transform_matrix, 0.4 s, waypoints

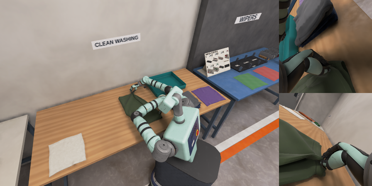R 729 -312 42, 15 38 -91, 74 56 36, 0, tips 13 35 103, 18 47 105, 4 45 104. L 335 -201 40, 21 38 -90, 3 92 40, 0, tips 12 -36 104, 17 -46 106, 4 -46 105. Base. Camera 3 645 1064, 42 -63 -65, -84 -54 -2
right matrix: -0.652 0.743 0.154 0.729 0.732 0.563 0.383 -0.312 0.198 0.362 -0.911 0.042; gripper: 0.000; thumb: 0.013 0.035 0.103; index: 0.018 0.047 0.105; middle: 0.004 0.045 0.104
left matrix: -0.977 0.029 0.210 0.335 0.109 0.917 0.384 -0.201 -0.182 0.398 -0.899 0.040; gripper: 0.000; thumb: 0.012 -0.036 0.104; index: 0.017 -0.046 0.106; middle: 0.004 -0.046 0.105
base: 0.000 0.000 0.000

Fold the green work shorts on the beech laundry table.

right matrix: -0.650 0.747 0.142 0.727 0.736 0.571 0.364 -0.316 0.191 0.341 -0.920 0.042; thumb: 0.013 0.034 0.103; index: 0.017 0.047 0.104; middle: 0.004 0.048 0.105
left matrix: -0.980 0.034 0.197 0.333 0.104 0.928 0.357 -0.205 -0.171 0.371 -0.913 0.039; thumb: 0.013 -0.032 0.104; index: 0.018 -0.047 0.105; middle: 0.004 -0.049 0.105
